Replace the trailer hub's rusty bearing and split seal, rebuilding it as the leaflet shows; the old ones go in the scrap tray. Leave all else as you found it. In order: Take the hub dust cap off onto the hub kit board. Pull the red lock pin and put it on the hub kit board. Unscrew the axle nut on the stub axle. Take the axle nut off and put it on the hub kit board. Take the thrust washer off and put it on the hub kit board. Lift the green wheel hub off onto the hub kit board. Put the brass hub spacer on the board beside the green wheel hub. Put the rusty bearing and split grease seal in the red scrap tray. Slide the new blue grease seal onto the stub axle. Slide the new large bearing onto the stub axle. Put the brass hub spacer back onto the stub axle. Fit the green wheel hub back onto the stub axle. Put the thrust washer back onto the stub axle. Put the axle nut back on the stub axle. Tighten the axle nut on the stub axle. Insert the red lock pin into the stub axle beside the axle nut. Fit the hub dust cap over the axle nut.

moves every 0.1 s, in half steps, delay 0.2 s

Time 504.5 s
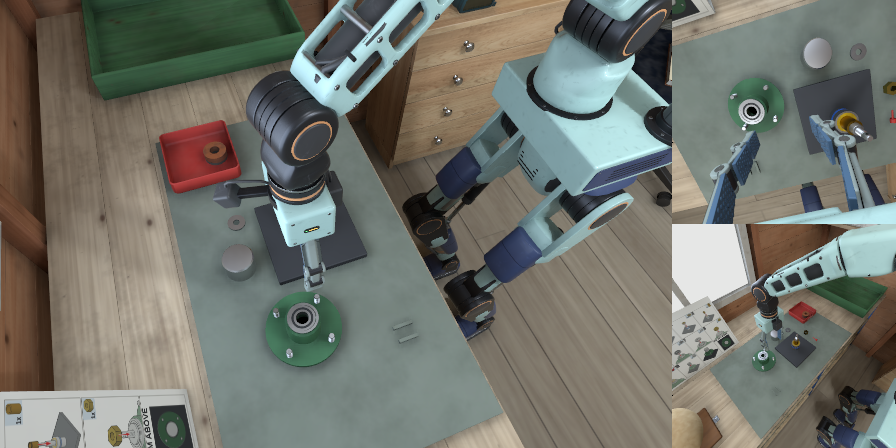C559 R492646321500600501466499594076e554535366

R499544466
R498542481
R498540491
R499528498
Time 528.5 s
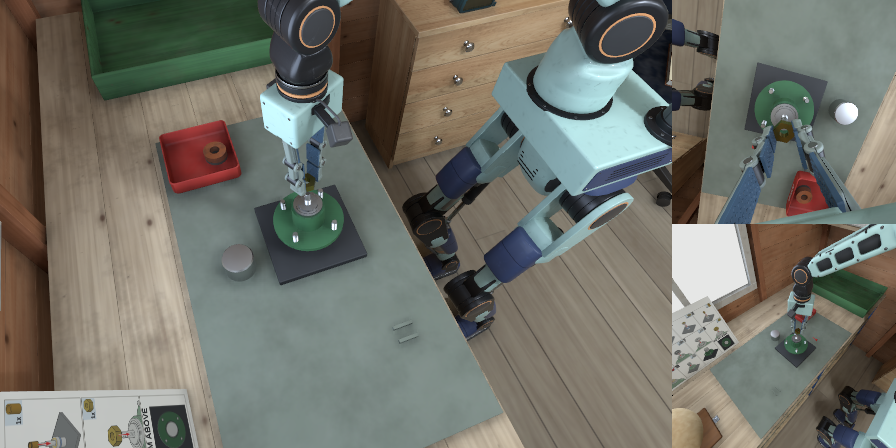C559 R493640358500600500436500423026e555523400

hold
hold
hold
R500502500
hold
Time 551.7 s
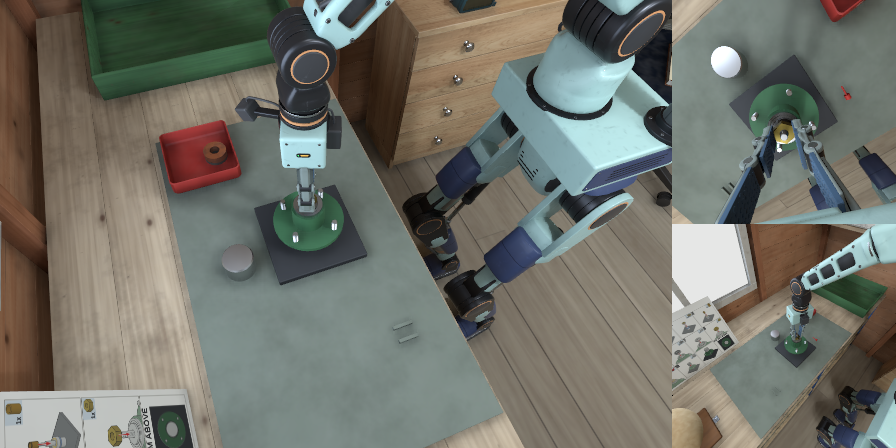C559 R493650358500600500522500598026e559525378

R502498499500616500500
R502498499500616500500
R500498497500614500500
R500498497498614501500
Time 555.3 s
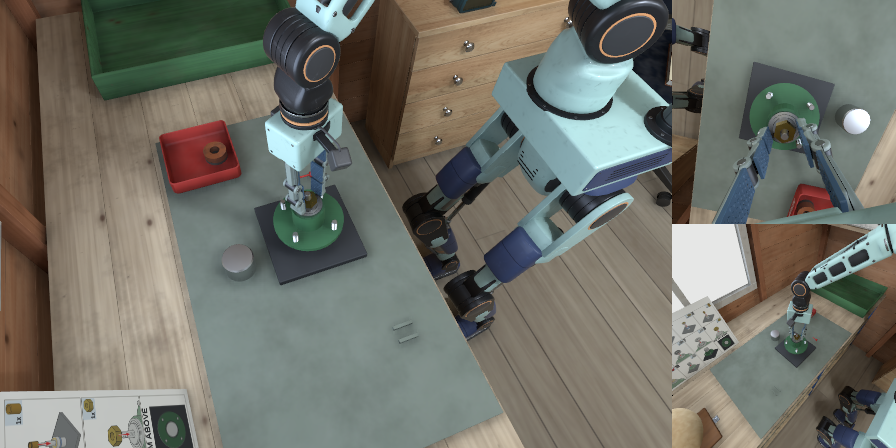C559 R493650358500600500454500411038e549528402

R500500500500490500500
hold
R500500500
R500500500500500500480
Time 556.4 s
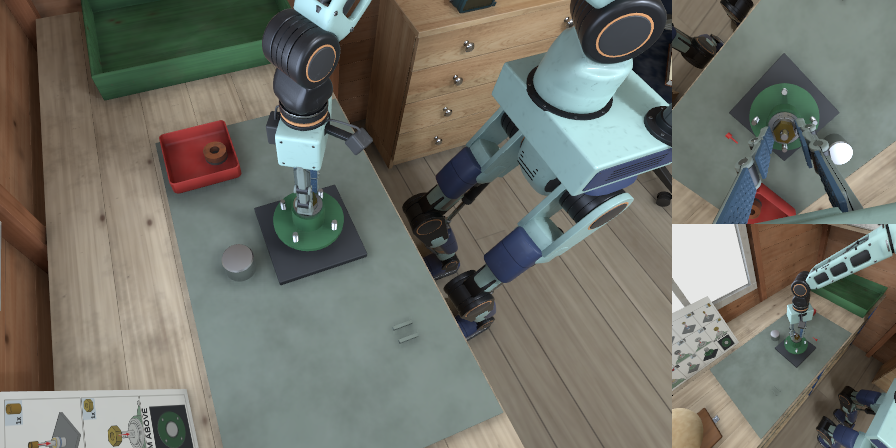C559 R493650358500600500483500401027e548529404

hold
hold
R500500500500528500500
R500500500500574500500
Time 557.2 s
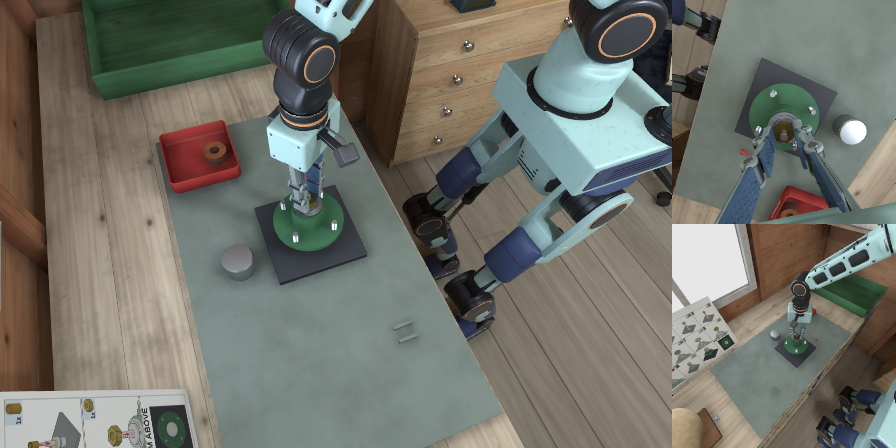C559 R493650358500600500432500427026e551527398

R500500500500616500500
R501500502500614500500
R501500502500614500500
R501500502500616500500
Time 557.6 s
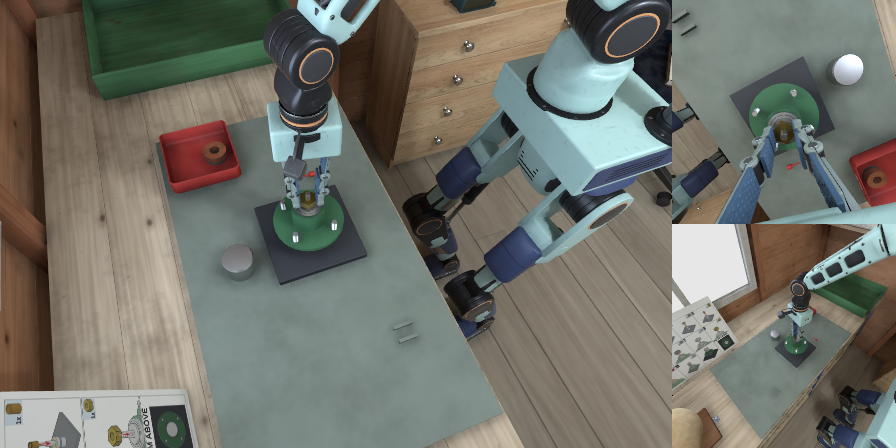C559 R493650358500600500400500506026e554525391

R501500502500618500500
R502500499500616500500
R502500499500616500500
R502500499500618500500
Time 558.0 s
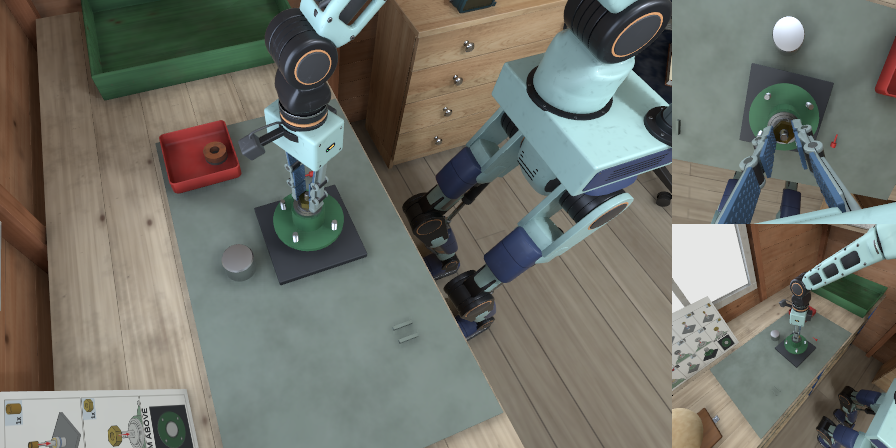C559 R493650358500600500441500581026e556525384

R502498499500618500500
R502498499500618500500
R502498499500616500500
R502498499498616501500
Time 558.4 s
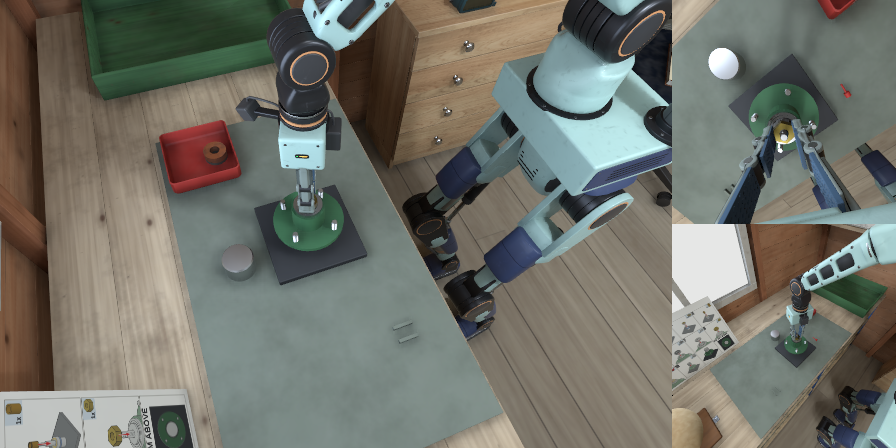C559 R493650358500600500525500597026e559525378

R502498499498616501500
R500498497500618500500
R500498497500604500500
R500498497498578501500
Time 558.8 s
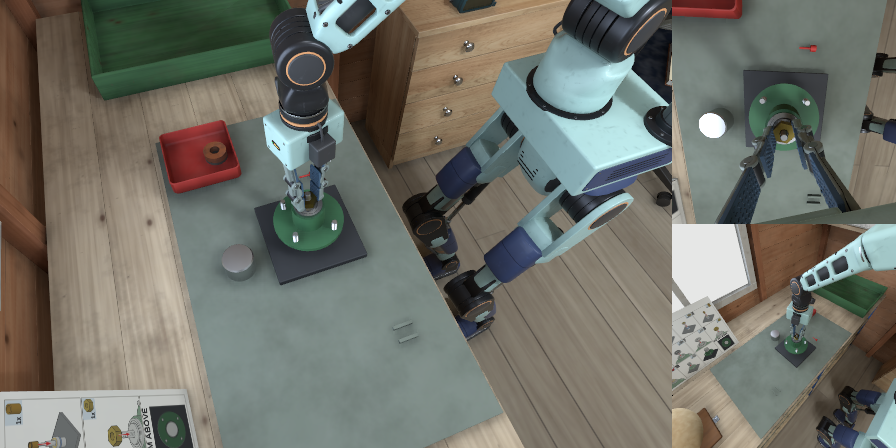C559 R493650358500600500585500552026e561526373

R500498497498558501500
R500498497498538501500
R500498497498524501500
R500498497500516500500
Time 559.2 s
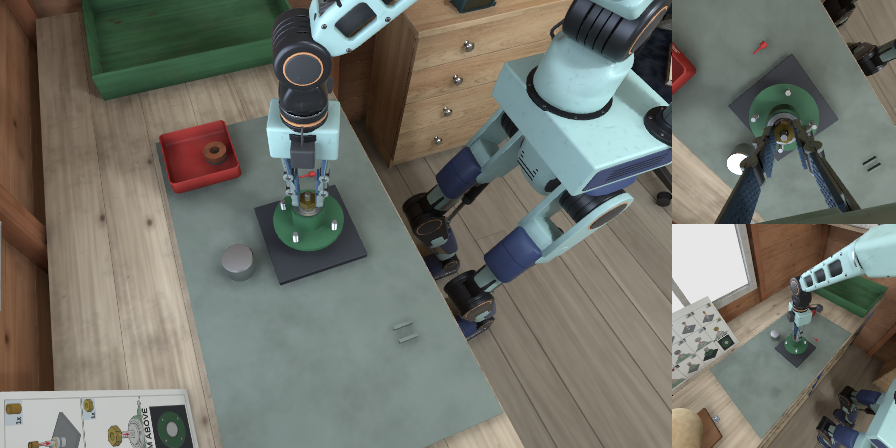C559 R493650358500600500599500489026e563527367

R500498497500510500500
hold
hold
R500498497498502501516
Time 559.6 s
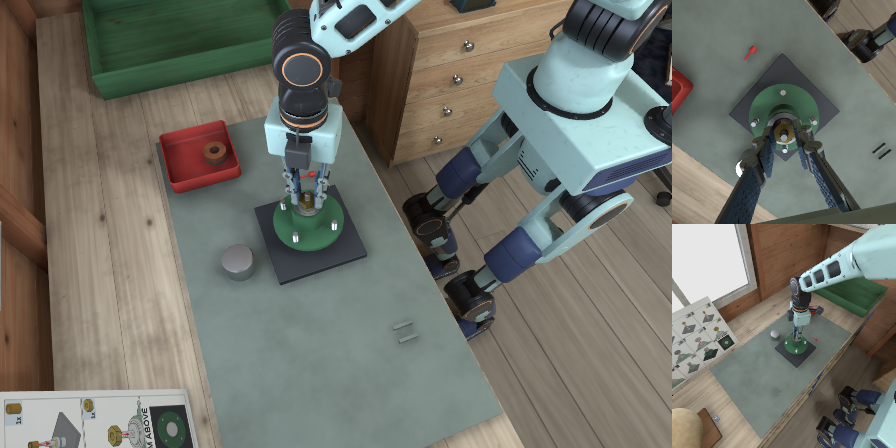C559 R493650358500600501598500480026e563527366

hold
hold
R498500501500502500500
R498496501
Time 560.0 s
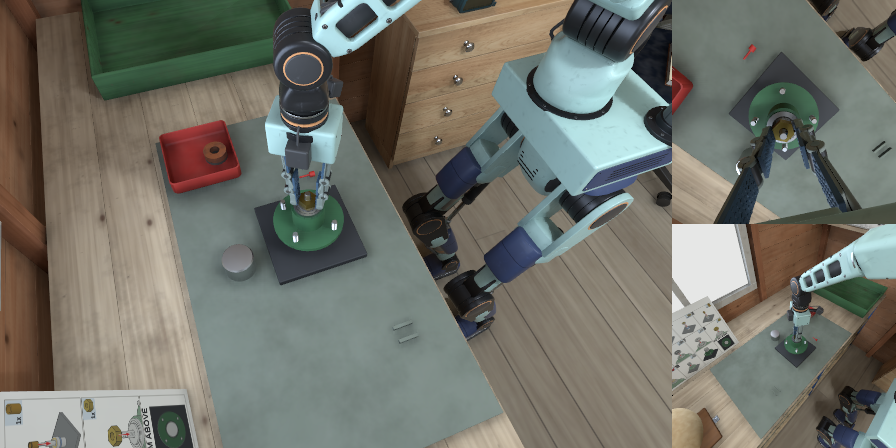C559 R493650358500600500598500479041e563527366

R501474502
R501452502500500500478
R500444507500498500500
R501450514500488500500
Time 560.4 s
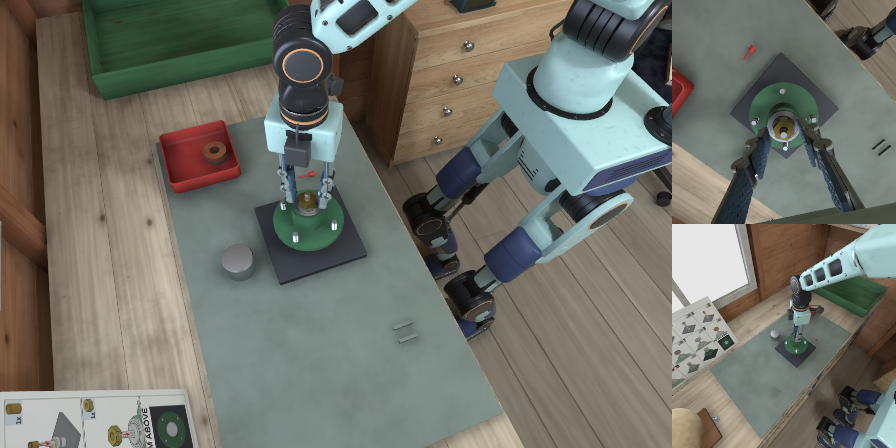C559 R493648358500600500598500479042e564526367

R502470526502458499500
R502492536502426499500
R502506546500408500500
R501512554500402500500
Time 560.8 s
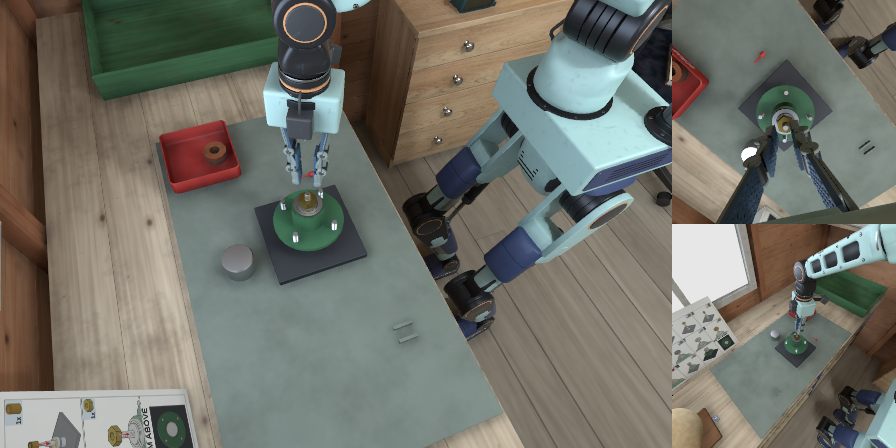C559 R494637362500600500600500500020e568521374

R504514558500398500500
R503516556500398500500
R503516556500398500500
R503516556500398500500
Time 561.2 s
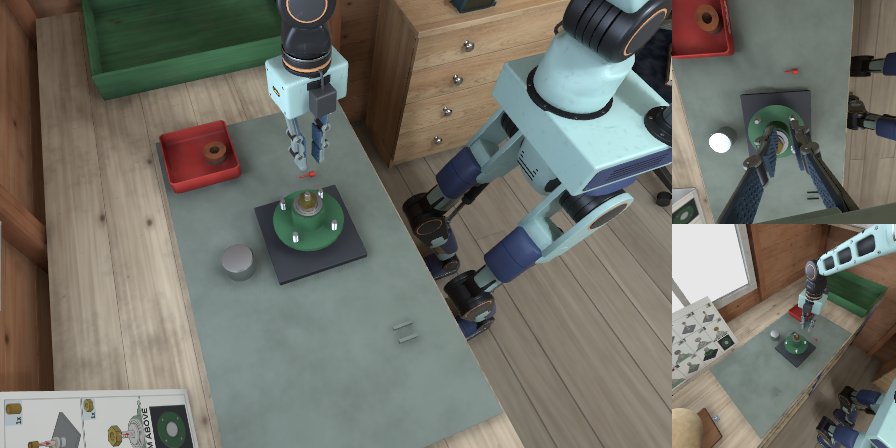C559 R494640373500600500574500568020e565519383

R503520553503398500500
R501524547501400502500
R503536540500416500500
R504550538502432499500
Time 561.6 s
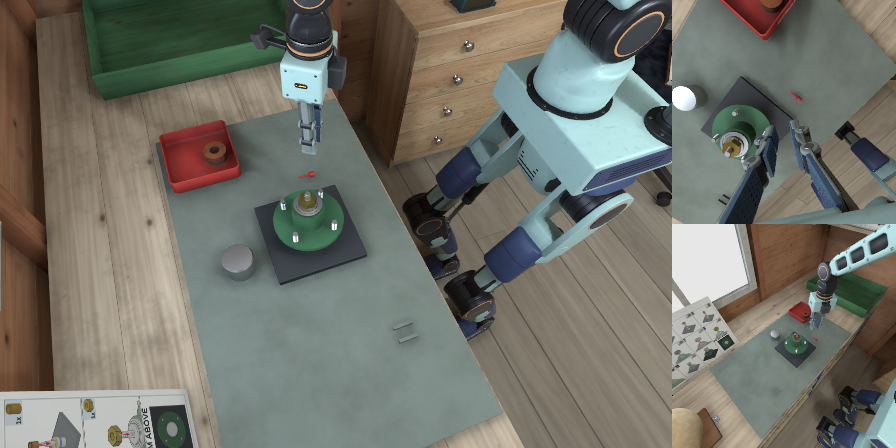C559 R495644385500600500506500600020e563519392

R499568526502462499500
R499582516500488500500
R500580507
R501568502
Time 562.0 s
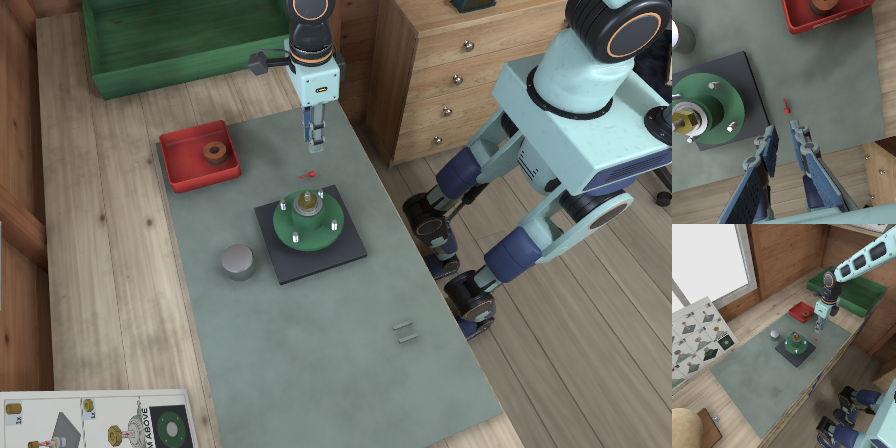C559 R495654392501600500466500594020e557522395

R500552500
R500538500
R500520500
hold
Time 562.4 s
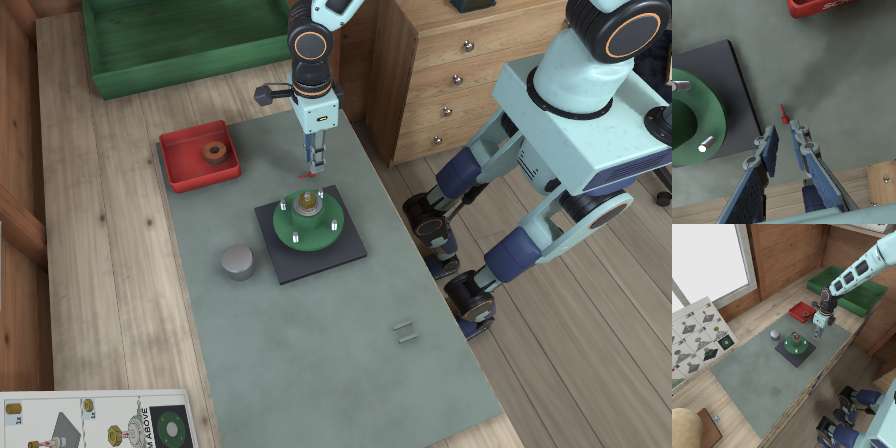C559 R495669392501600500465501594020e548529395

R500500500
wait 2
R500504503
R498508504
R498510504
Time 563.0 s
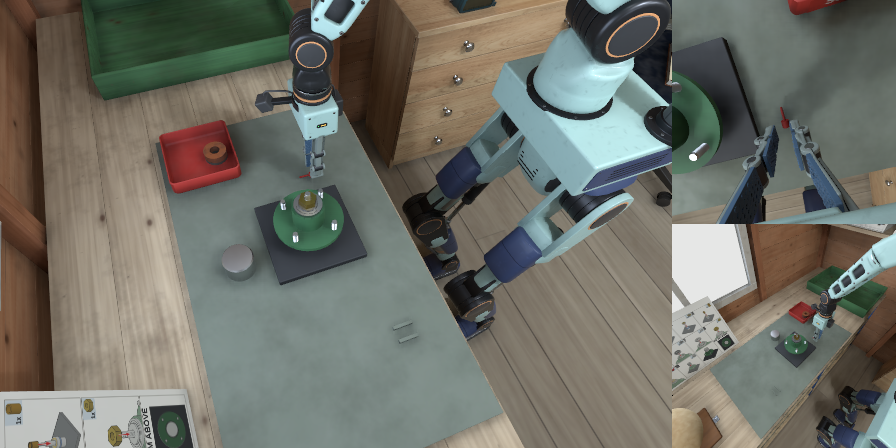C559 R495672392500600500466500594020e546531395

R498510501
R500510500
R500510500
R500512500
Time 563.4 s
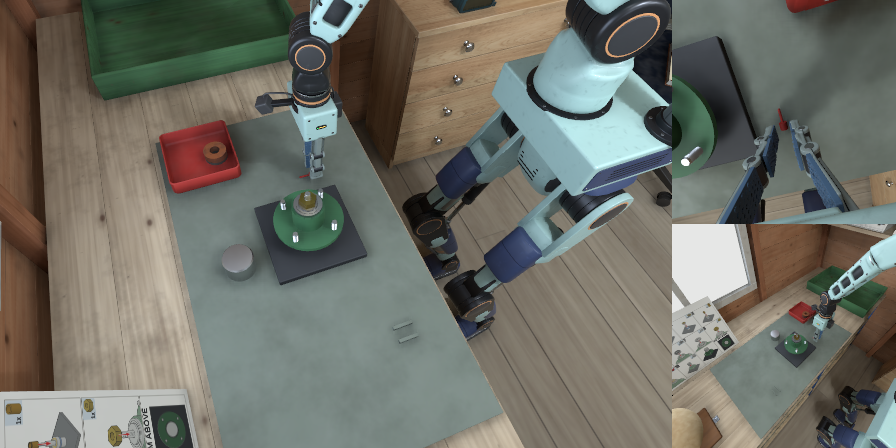C559 R495674393500600500466500594020e545532395

R500512500
R500510500
R500508500
hold
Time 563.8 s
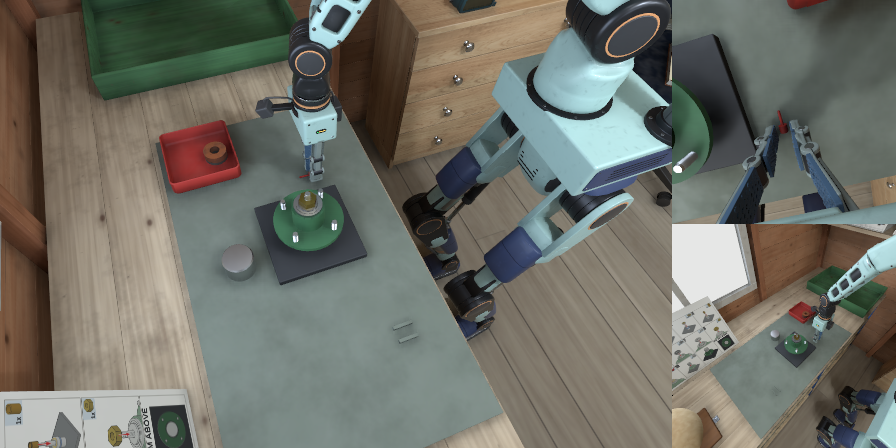C559 R495677393500600500466500594020e544534395

R500504500
R500504500
R500500500
hold
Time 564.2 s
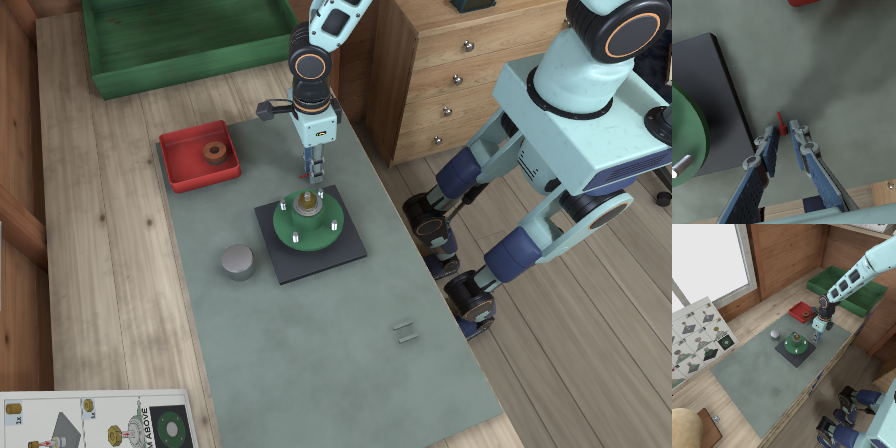C559 R495678393500600500466500594020e543534395

hold
hold
hold
hold
R500500500500500500487
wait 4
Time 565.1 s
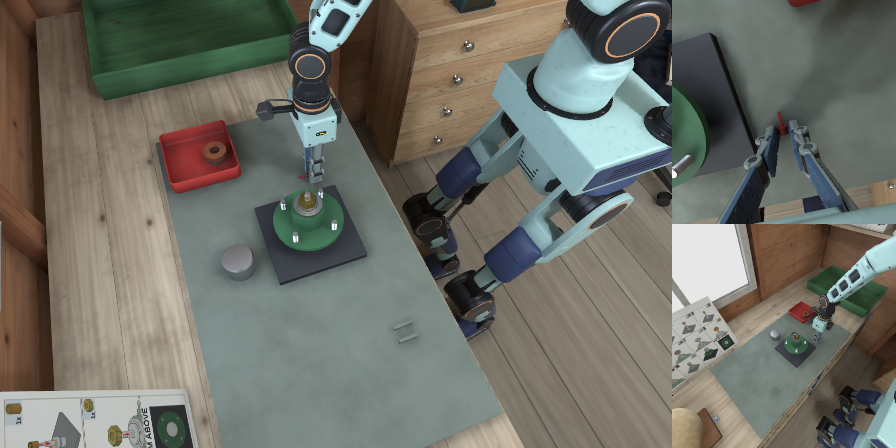C559 R495678393500600500466500594011e543534395

hold
R500498500500500500496
R500478500500500500504
R500450500
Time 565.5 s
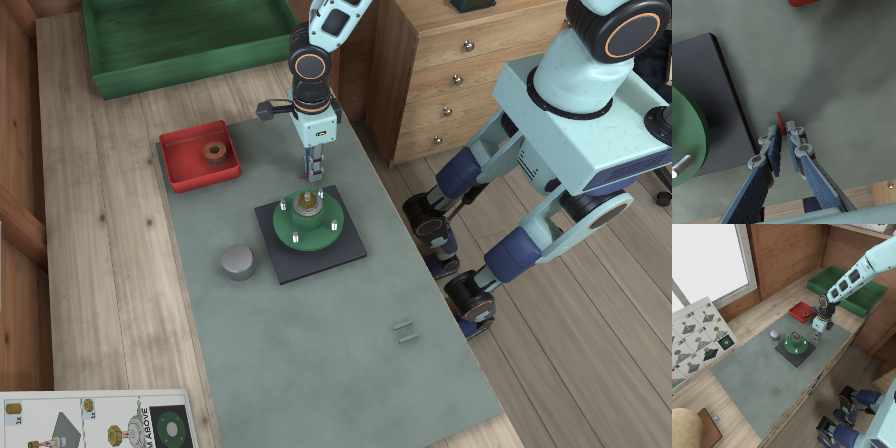C559 R494678393500600500466500594011e543534395

R502424499
R502408499
R504406495
R505412486
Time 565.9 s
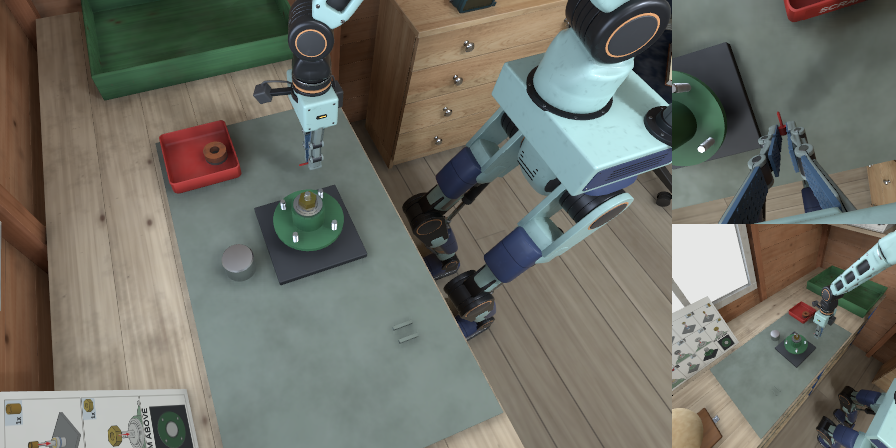C559 R495663393500600500465500594011e552526396

R513432465
R521450441
R528476425
R532496417
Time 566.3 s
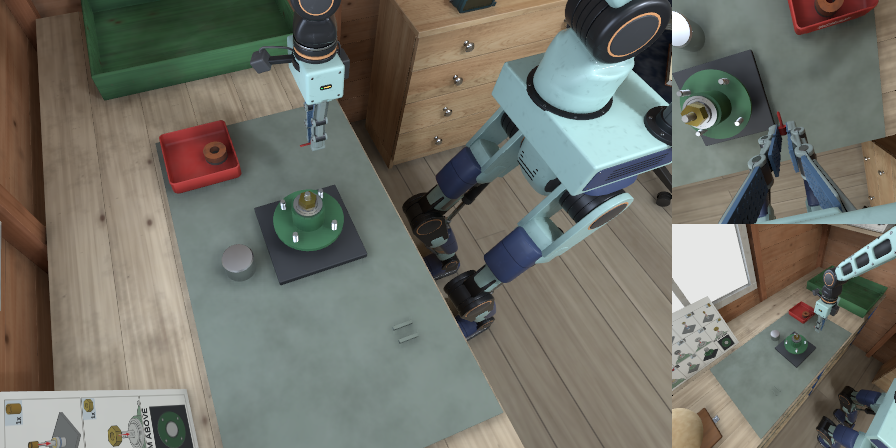C559 R497648388500600500466500594011e561520395

R530506421
R526506429
R517504444
R507504457
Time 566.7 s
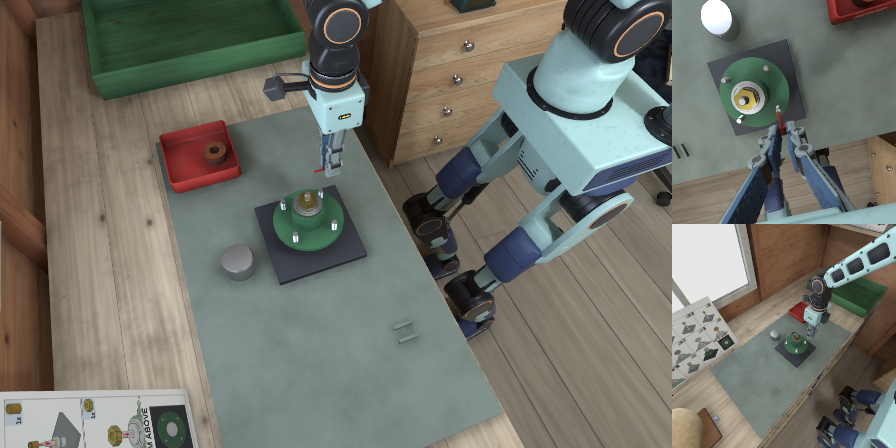C559 R503647370500600500466500594011e566518389

R492504470
R484504482
R488502491
hold
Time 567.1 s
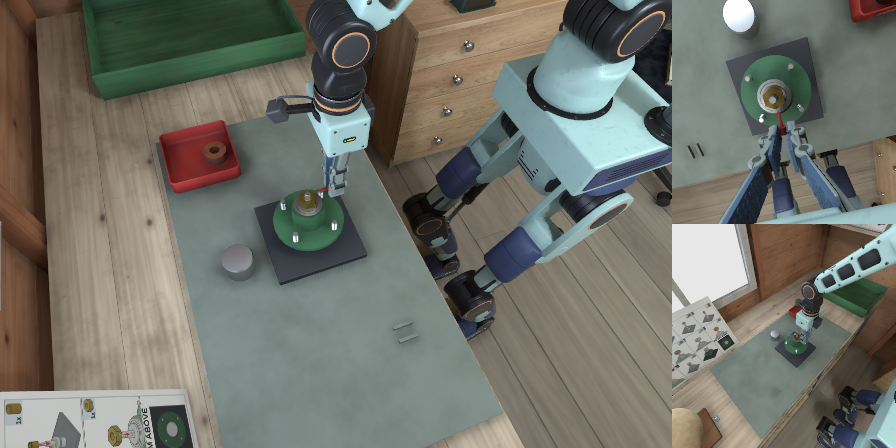C559 R503648362500600500466500594011e565519385

R500500500
hold
hold
hold
R497500500
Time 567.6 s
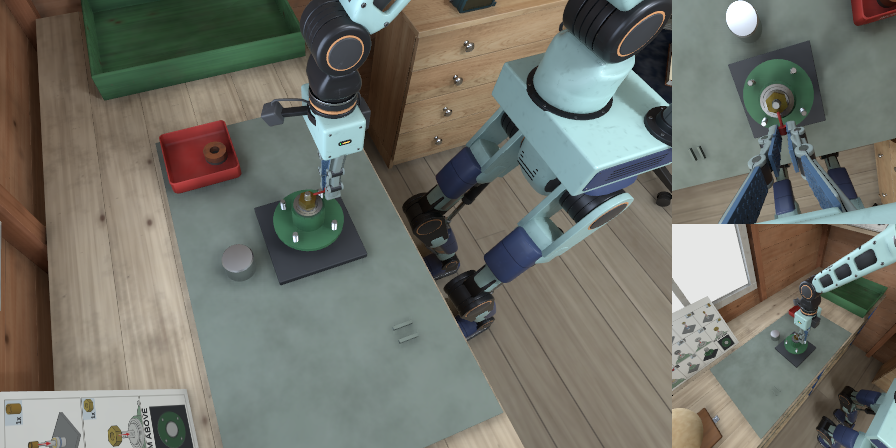C559 R503648361500600500466500594011e564519385

hold
R496500498
R493500498
R493500498
R493500498
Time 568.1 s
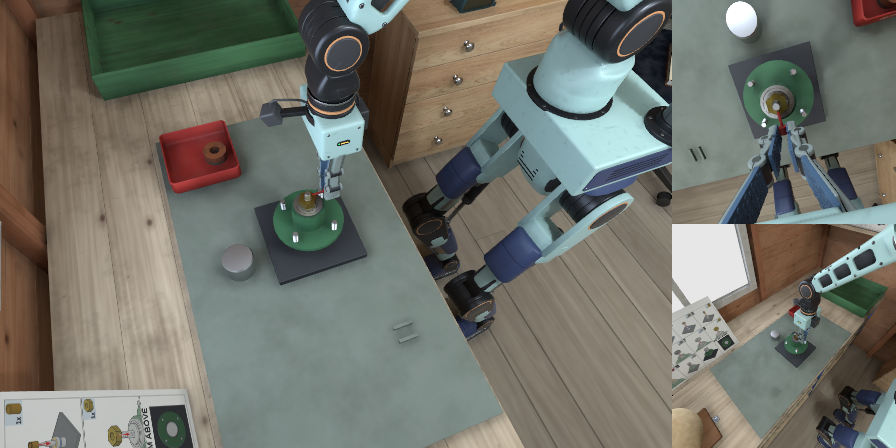C559 R502648361500600500466500594011e564520384

R493500498
R493500498
R492500496
R489500496
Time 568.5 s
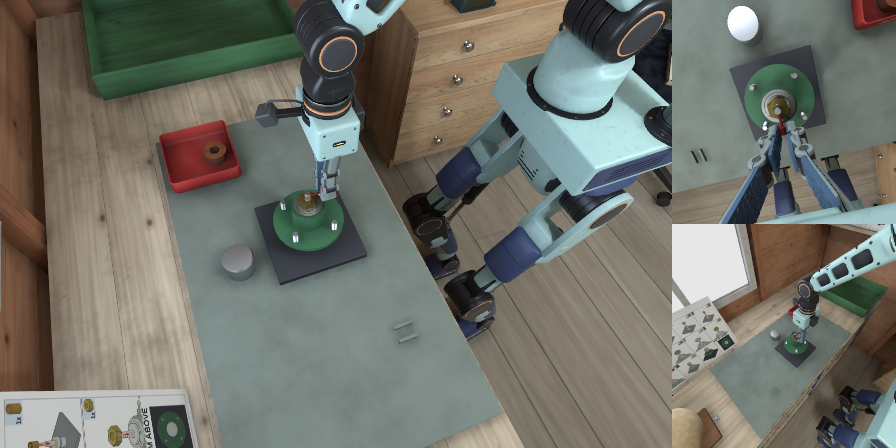C559 R500648361500600500466500594011e563520384

R489500496
R489500496
R489500496
R490500497
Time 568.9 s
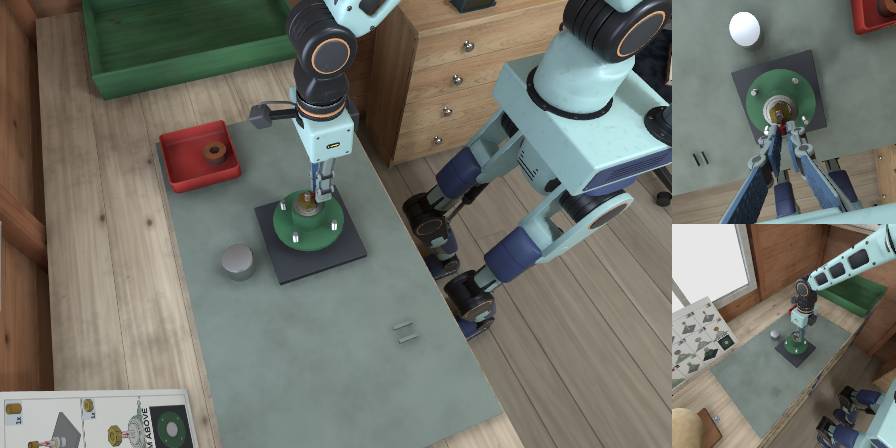C559 R498648360500600500466500594011e562521384

R492500496
R496500498
R497500500
hold
